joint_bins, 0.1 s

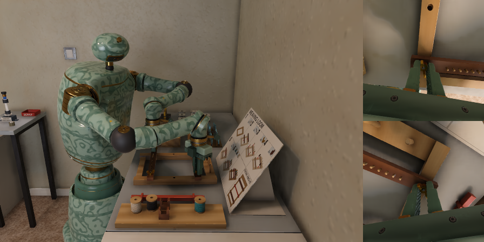R joints 87 30 -72 81 113 -117 30, 599 -182 59, 0 0 -100, 83 -56 0, 13. L joints 99 6 -97 116 115 -104 -26, 350 -31 60, 0 1 -100, 19 -98 -1, 13. Torso joints 208. Base. Camera 796 -1134 602, -26 91 -32, 96 27 1

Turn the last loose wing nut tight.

130 129 124 129 129 131 173 2 122 128 133 128 130 118 85 2 127 128 128 128
